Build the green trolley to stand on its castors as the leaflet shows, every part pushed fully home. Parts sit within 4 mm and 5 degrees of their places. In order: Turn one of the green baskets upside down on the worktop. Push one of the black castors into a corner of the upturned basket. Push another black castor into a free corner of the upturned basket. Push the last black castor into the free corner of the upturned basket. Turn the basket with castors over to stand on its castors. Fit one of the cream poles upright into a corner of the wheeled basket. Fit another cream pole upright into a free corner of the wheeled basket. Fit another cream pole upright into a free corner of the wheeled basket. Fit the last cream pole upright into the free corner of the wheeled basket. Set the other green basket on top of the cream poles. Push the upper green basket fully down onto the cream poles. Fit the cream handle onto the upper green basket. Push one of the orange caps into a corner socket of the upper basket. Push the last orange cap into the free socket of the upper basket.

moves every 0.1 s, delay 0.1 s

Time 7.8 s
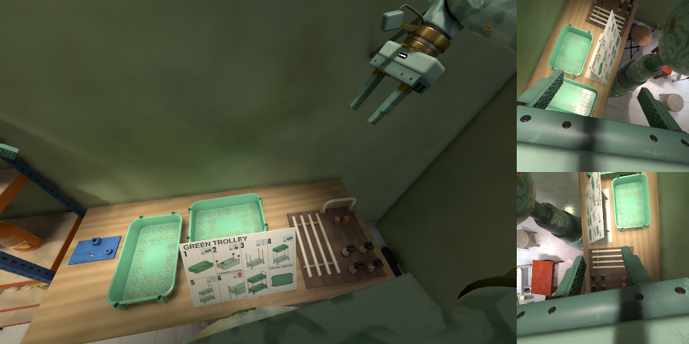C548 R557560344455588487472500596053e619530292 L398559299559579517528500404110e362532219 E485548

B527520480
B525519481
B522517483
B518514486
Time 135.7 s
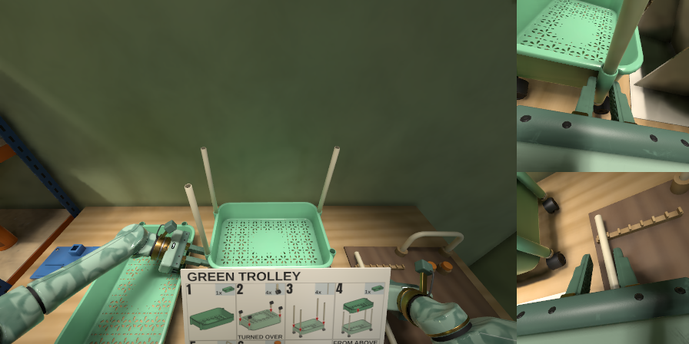C538 R584651313499568573600506495032e632567244 L464645327590544499499501400021e390594264 E500538

R499506498502497493500
R500502499
R500500500
hold
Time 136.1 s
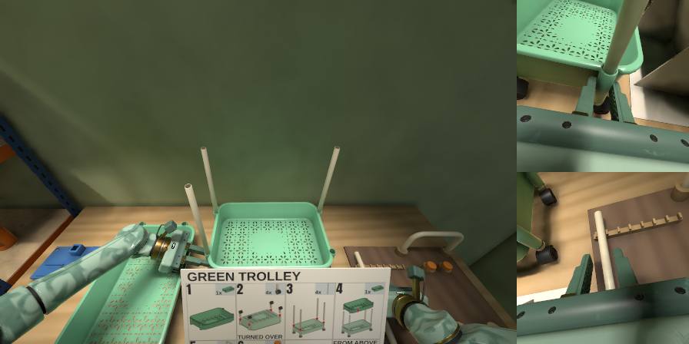C538 R584653313501567574600500498032e631569245 L464645327590544499499501400021e390594264 E500538

R500501501
R501509509
R501516517
R500517519
R500514515
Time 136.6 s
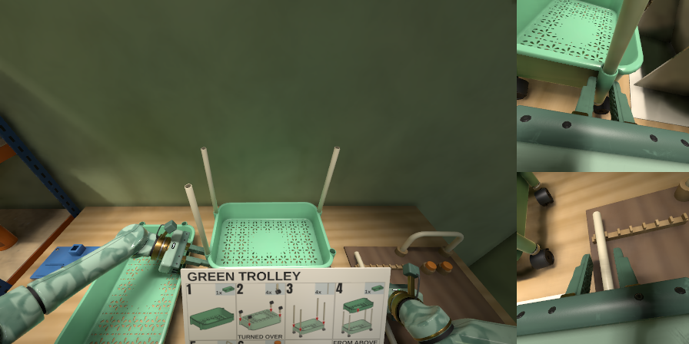C538 R584656317501567574600500498032e630572247 L464645327590544499499501400021e390594264 E500538

R500508508
hold
hold
R501499500500500500468
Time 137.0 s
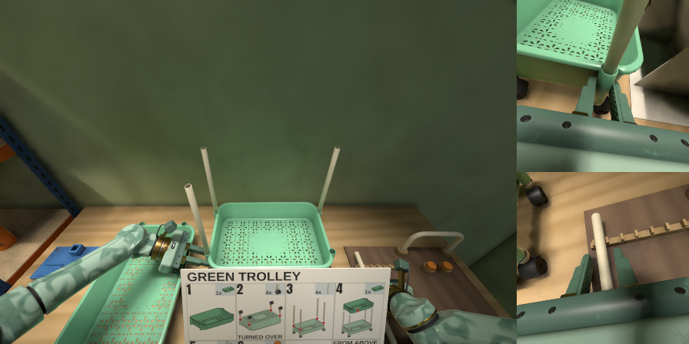C538 R584660321501567574600500498032e627575250 L464645327590544499499501400021e390594264 E500538

hold
hold
hold
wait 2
R501486501499501503500
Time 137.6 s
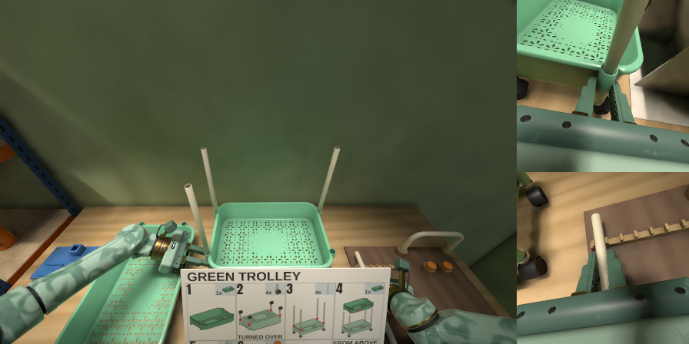C538 R584660321501567574600500498014e628575250 L464645327590544499499501400021e390594264 E500538

R502471503497503507500
R503459506496504511500
R503453507495504513500
R502451506493505514500
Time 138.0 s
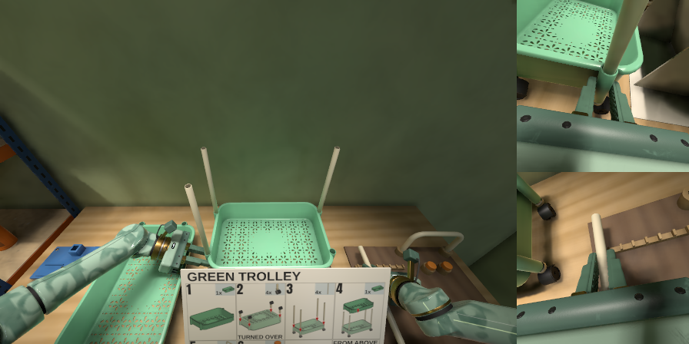C538 R585650322498569572599509494014e631567248 L464645327590544499499501400021e390594264 E500538

R501452506492507515500
R497457505489510517500
R494463504486512519500
R491469502483514521500
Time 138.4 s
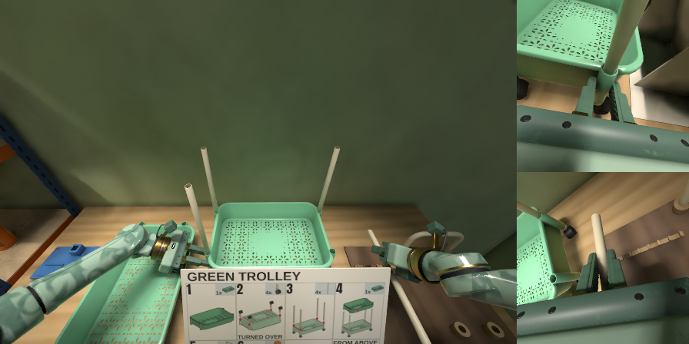C538 R585628325488577563592533478014e636553242 L464645327590544499499501400021e390594264 E500538

R489472501482515521500
R488472501482514521500
R488471501481514522500
R488471501481515522500
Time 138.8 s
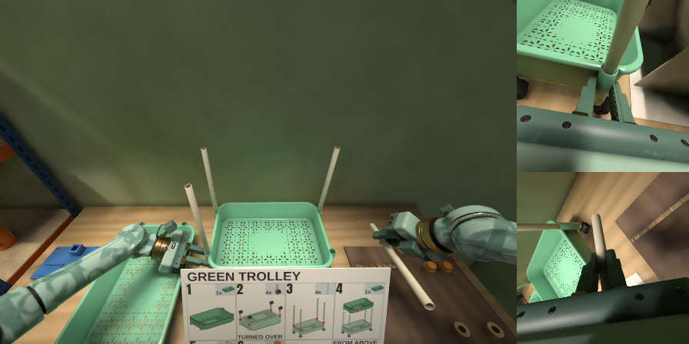C538 R581617325476584548574548453014e636551243 L464645327590544499499501400021e390594264 E500538

R487472501481515521500
R485475502481514520500
R483480501480514519500
R480487500478515517500
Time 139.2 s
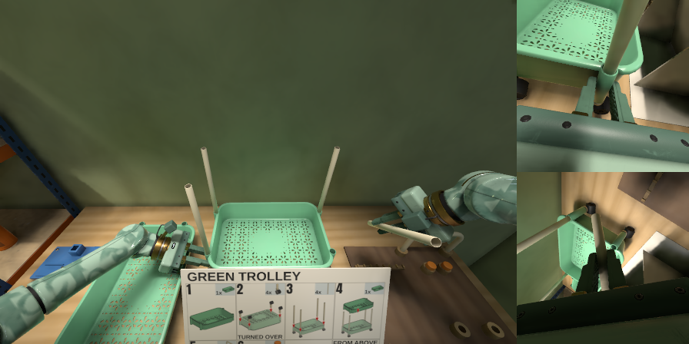C538 R576605326458585532544550426014e635549247 L464645327590544499499501400021e390594264 E500538

R476494500477515516500e493501521
R473501499476514514500e491502524
R472507499476512512500e490506524
R473516498479510510500e489509523
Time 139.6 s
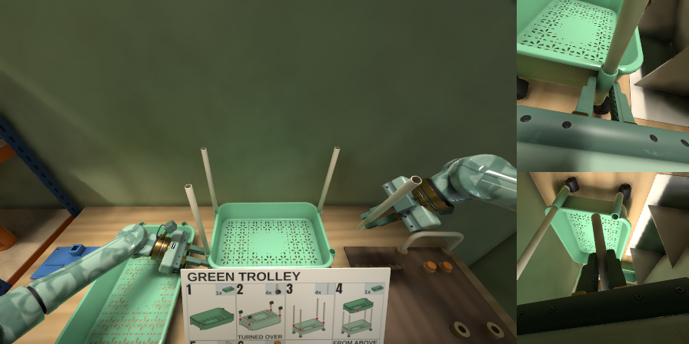C538 R566603326443581515515529405014e632550255 L464645327590544499499501400021e390594264 E500538

R476523498483509508500
R481526499488507505500
R487526499492504502500
R493516499
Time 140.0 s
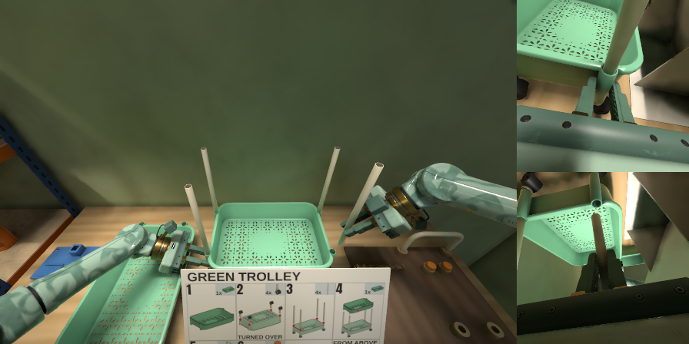C538 R555611326434575503500504400014e628555264 L464645327590544499499501400021e390594264 E500538

R498506499
hold
hold
R500499500500500501500
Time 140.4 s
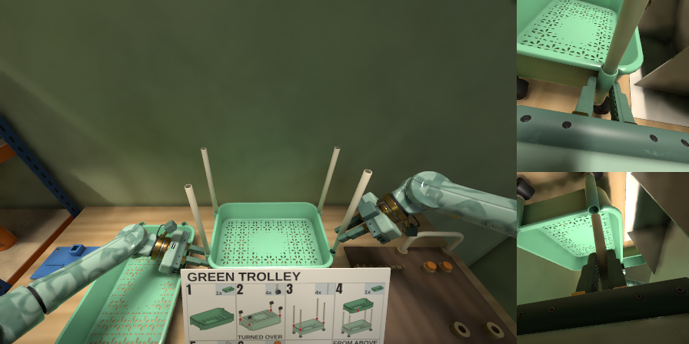C538 R554616325434575501499501400014e627557265 L464645327590544499499501400021e390594264 E500538

hold
R500503501500500500500
R499508501
R498509501
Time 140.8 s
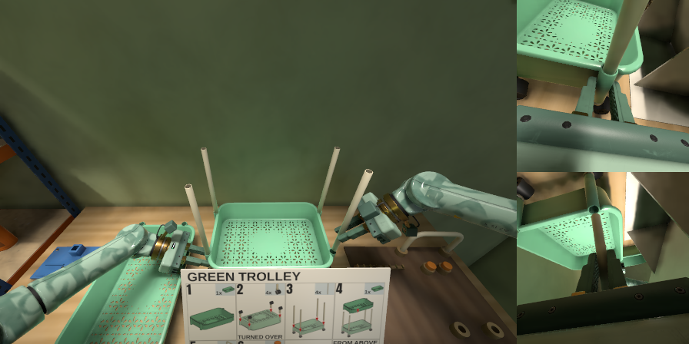C538 R554617326434575501499501400014e626558266 L464645327590544499499501400021e390594264 E500538

R499507501
R500506500
R500506500
hold
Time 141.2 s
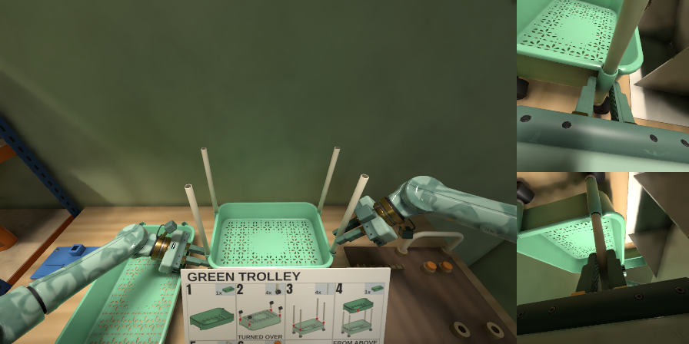C538 R553620326434575501499501400014e626559266 L464645327590544499499500400021e390594264 E500538

hold
R500500499
hold
hold
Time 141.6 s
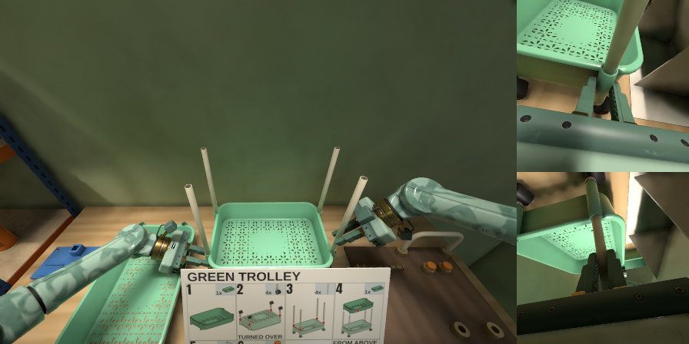C538 R553621326434575501499501400014e626559266 L464645327590544499499501400021e390594264 E500538

hold
hold
R499500499
hold
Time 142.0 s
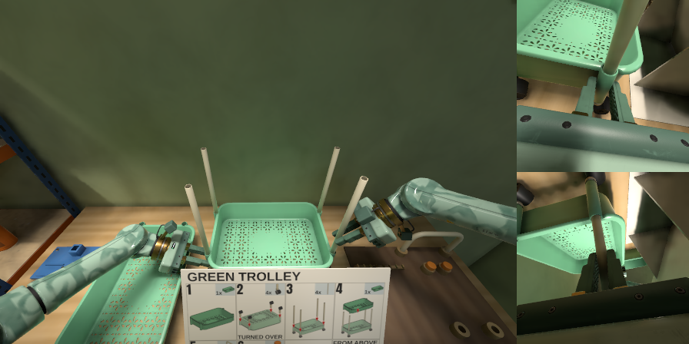C538 R553621326434575501499501400014e626559266 L464645327590544499499501400021e390594264 E500538

hold
R499507500
R499513500
R499514499
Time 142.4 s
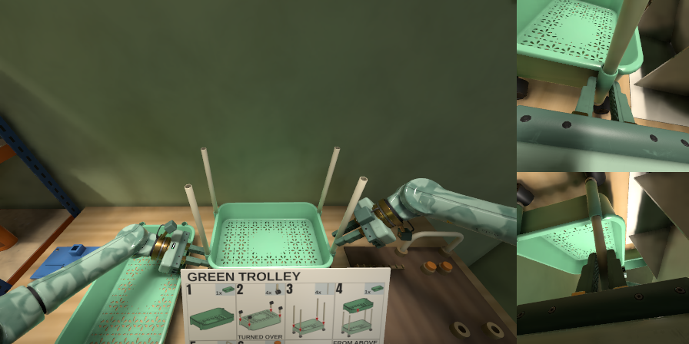C538 R553622326434575501499501400014e625559266 L464645327590544499499501400021e390594264 E500538

R500514499
R499514499
R498514499
R497514499
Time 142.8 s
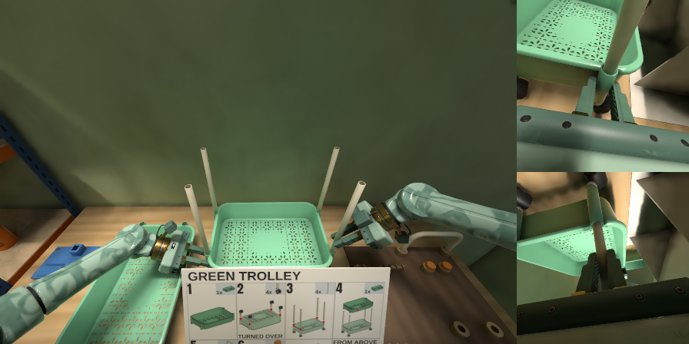C538 R553624327433574502499501400014e625561267 L464646327590544500499501400021e390594264 E500538

R497514499
hold
hold
R499510498
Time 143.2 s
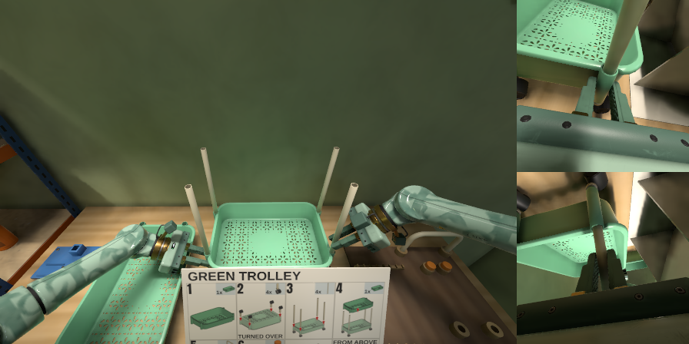C538 R552626327433574502499501400014e624562268 L464646327590544500499501400021e390594264 E500538

hold
R499509499
R501504499
R503499499499500499526
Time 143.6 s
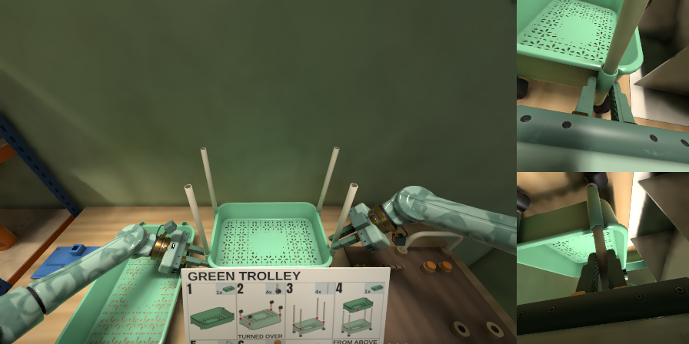C538 R552626327433574502499501400014e624562268 L464645327590544500499501400021e390594264 E500538

R503498499
hold
hold
hold
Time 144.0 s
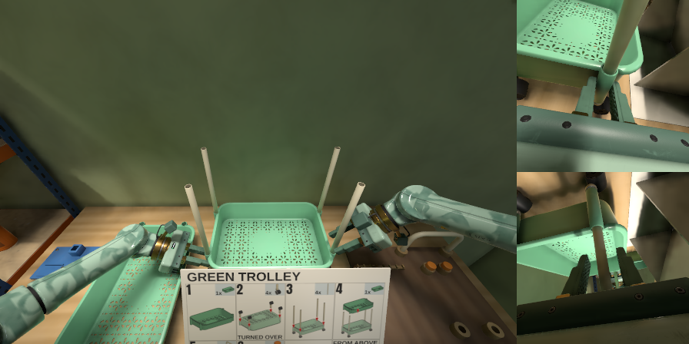C538 R553626326433575501499500400040e625562267 L464645327590544499499500400021e390594264 E500538

hold
hold
hold
R500500500 Le502504498
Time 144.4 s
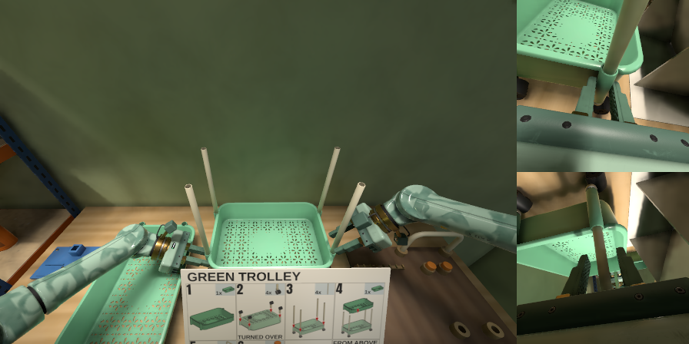C538 R553626326434575501499500400040e625562267 L464645327590544499499500400021e390594264 E500538

Le507512493
Le513519489
Le517522487
Le520522488
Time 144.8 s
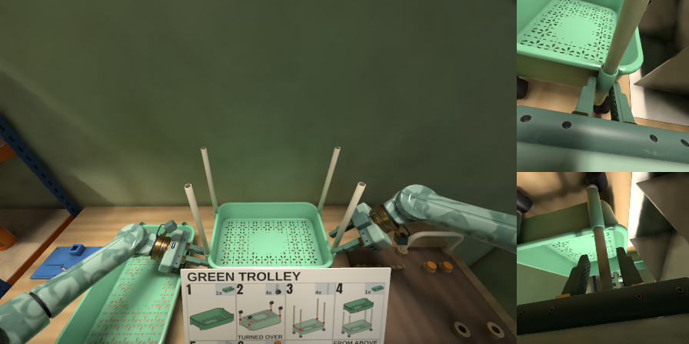C538 R553626326434575501499500400040e625562267 L464645327590545499498500400021e395601260 E500538

Le523521489
Le526520490
Le528519492
Le530518494
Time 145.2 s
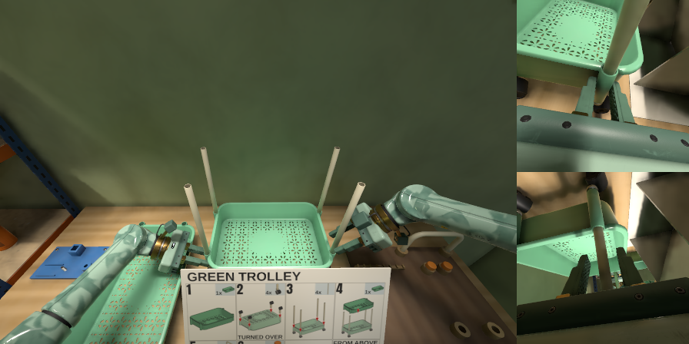C538 R553626326434575501499500400040e625562267 L464645327589545499499500400021e405609256 E500538

Le533516496
Le535514498
Le535511500
L502500499e527507501
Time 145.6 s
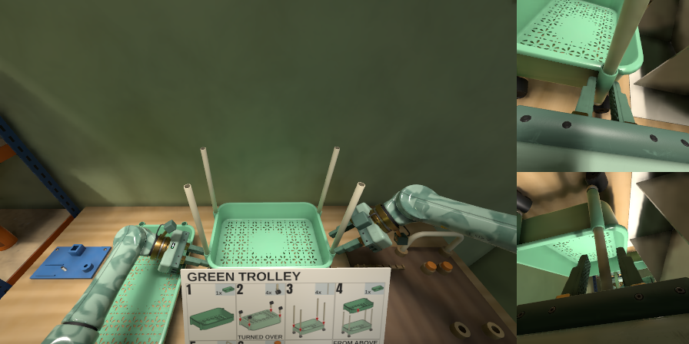C538 R553626326434575501499500400040e625562267 L464645327590545499499500400021e415614255 E500538

Le514503501
hold
hold
L501500500500500500510
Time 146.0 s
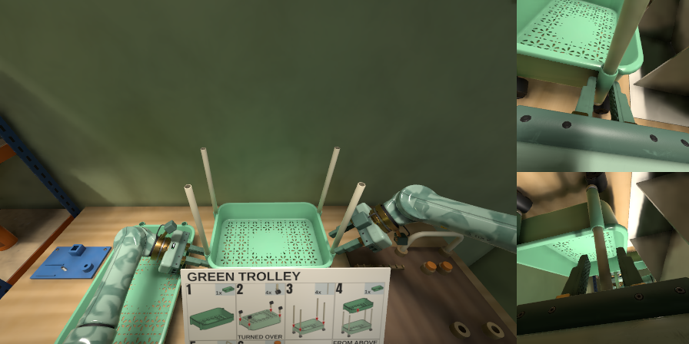C538 R553626326434575501499500400040e625562267 L464645327590544499499500400021e423616255 E500538

L501500500500500500508
hold
hold
R502499500 L499498500
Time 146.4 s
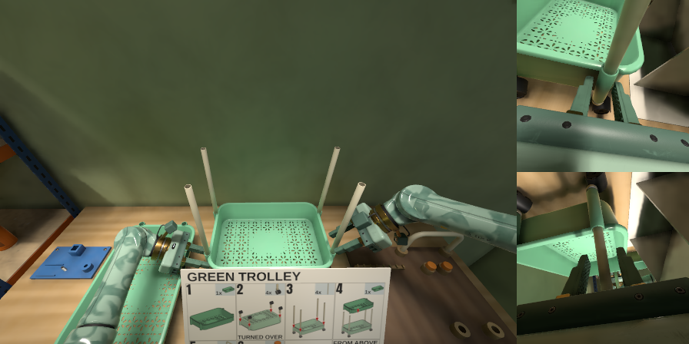C538 R553626326434575501499500400040e625562267 L464645327590545500499500400029e423616255 E500538

R513496500 L489494500
R526492500e508490490 L477488499500500500513
R537488498500501500500 L468483496501500502500
R541484496500504500500 L464479492502500504500
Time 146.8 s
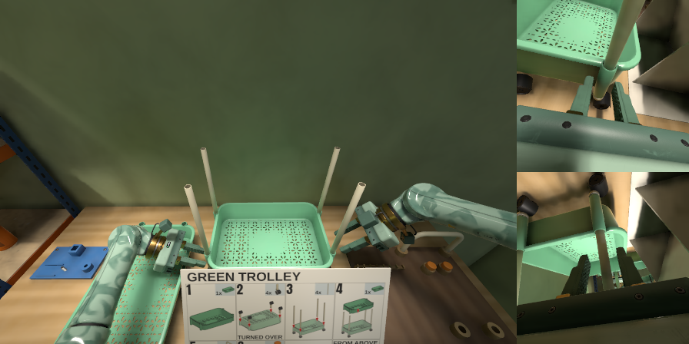C538 R558624326434575501499501400040e626560264 L459643327590545500499500400029e419615254 E500538

R538477490500510501500 L464477483502499509500e469496480
R530470486501516502506 L465475475503498514500e469496470
R510466487501520502500 L467477467505497517500e468494463
R489465491500520503500 L468481463505498519500e469490460
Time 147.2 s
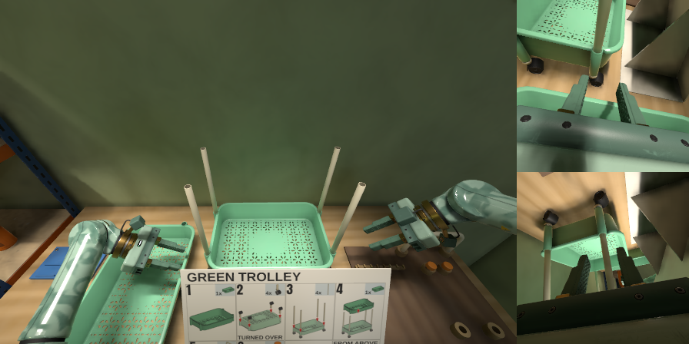C538 R574615322434574511484501401046e633553250 L444633320583556503501504400042e406612246 E500538

R476470497500517503500 L469487460505498520500e473489457
R474477501500513503500 L470491458505498520500e478488454
R482486501501507502500 L473497455504498521500e486489451
L474501452504498522500e495491449
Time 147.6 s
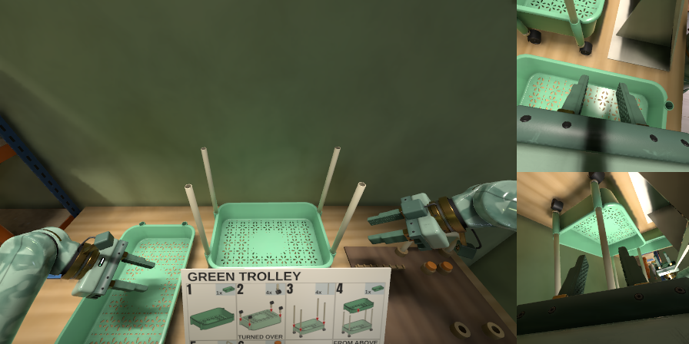C538 R567602321436572529460501409046e636548243 L431627303563577513503513401042e394608228 E500538

L476507452504498522500e508495446
L477514454504498521500e524500445
L478523457504498520500e544506448
L481530461503498518500e562510454
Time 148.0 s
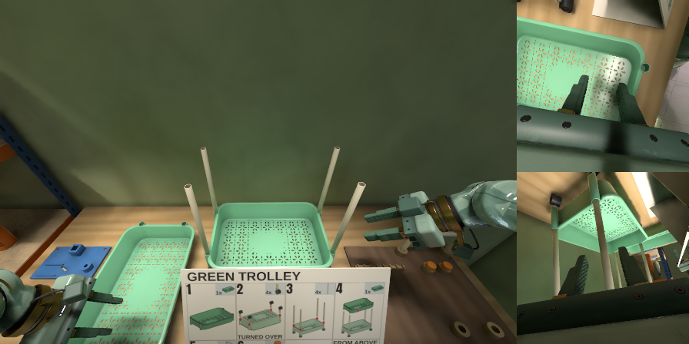C538 R565601321436571530458501409046e636548243 L420630284535591521502522402042e398606205 E500538

L486532469501498515500
L490529477500498511500
L494519487500499507500
L498508495
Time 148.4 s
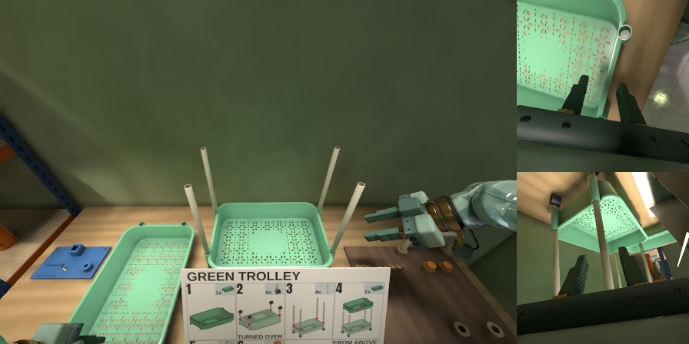C538 R565601321436571530458501409046e636548243 L413642271515596525500525403042e421609189 E500538

hold
hold
L501510502
L502519505e515506506
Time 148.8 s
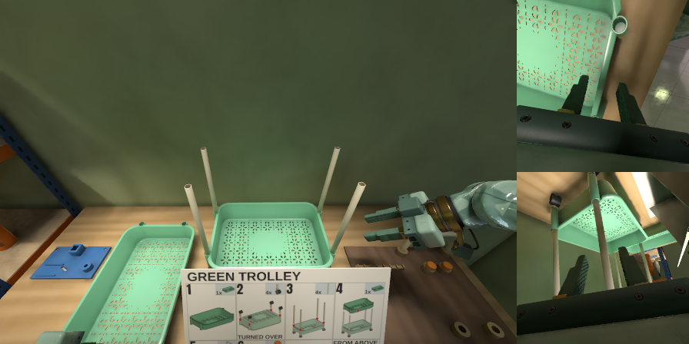C538 R565601321436571530458501409046e636548243 L413644269512596525499525403042e425609188 E500538

L503522506
L503521505
L503520505
L502518505
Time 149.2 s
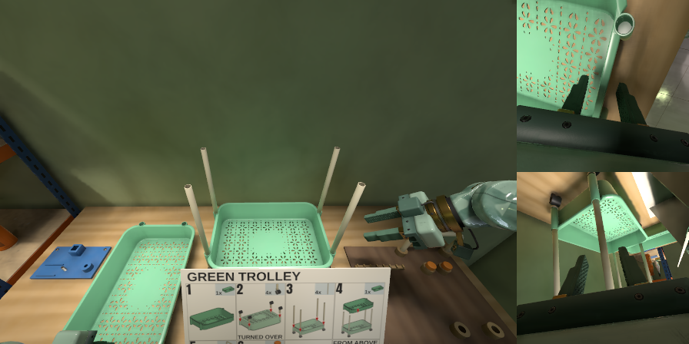C538 R565601321436571530458501409046e636548243 L414653272512596525499525403042e430612190 E500538

L501511503
hold
hold
hold
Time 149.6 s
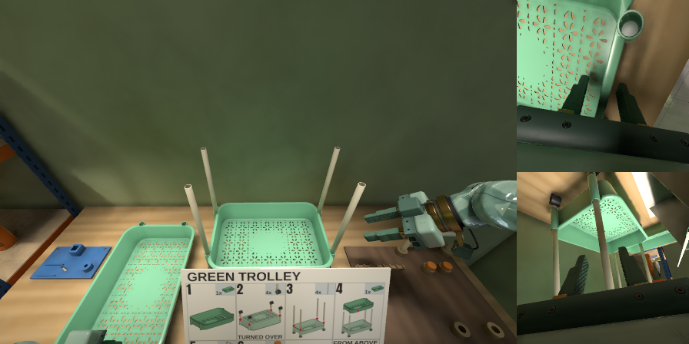C538 R565601321436571530458501409046e636548243 L415658273512596525499525403042e432612191 E500538

L500500500500500500460
L500500500500500500460
L500500500500500500462
hold
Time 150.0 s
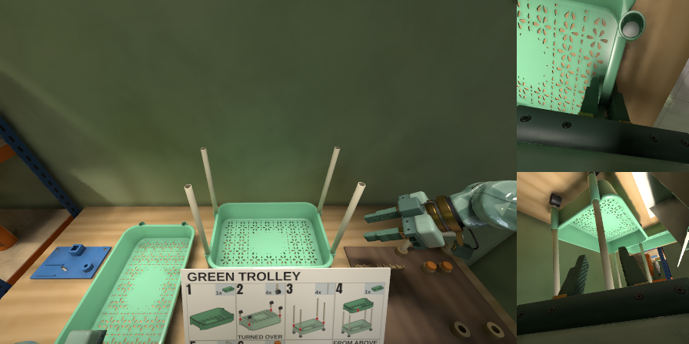C538 R565601321436571530458501409046e636548243 L415658273512596525499525403012e432612191 E500538

hold
hold
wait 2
L500489500
L500478500
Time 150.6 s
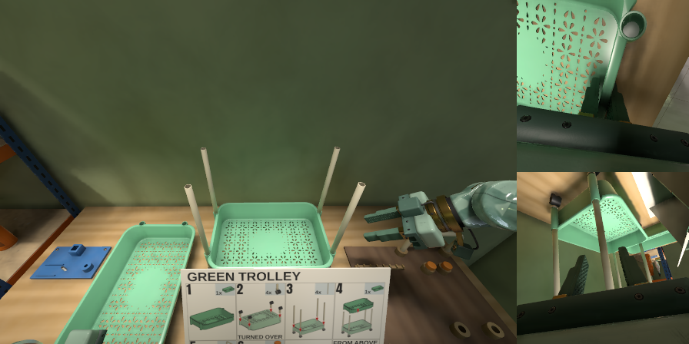C538 R565601321436571530458501409046e636548243 L415658273512596524499524403012e432613192 E500538

L500472501
L500473500
L500483501e496500501
hold
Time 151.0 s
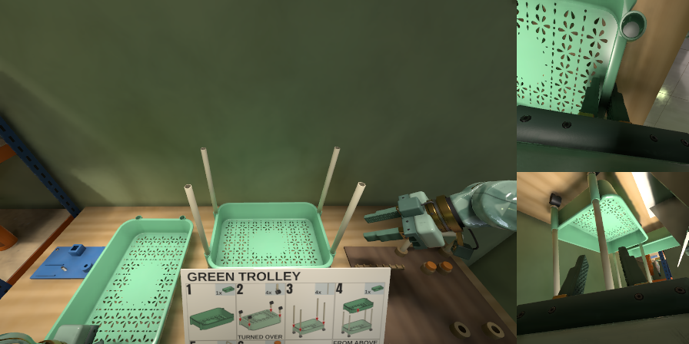C538 R565601321436571530458501409046e636548243 L415648273512596524499524403012e428612192 E500538

hold
L500499500
L500498500
R500497499 L500496500502500500500e496495496
